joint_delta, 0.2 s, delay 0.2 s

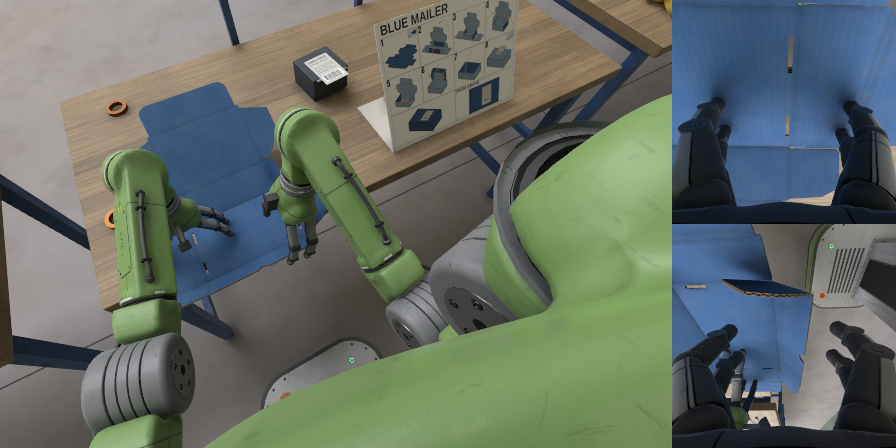R joints -9 -42 83 78 82 -154 -98, 385 -83 893, 1 26 -96, -100 1 -1, 103, tips 18 -60 146, 18 59 147, -18 60 146, -18 -60 147. L joints -13 -13 80 33 43 -123 -35, 506 100 814, 1 0 -100, 0 100 0, 126, tips 18 75 146, 18 -74 147, -18 -74 147, -18 74 146. Torso joints 660. Base. Camera 82 -32 1487, 40 -22 -89, -48 -88 0

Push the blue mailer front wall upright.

R447576443422376566459501t500500500i500500500m500500501r500500500 L500492494495484527478491t499492503i500511504m500503500r500498501 T497 B500500500
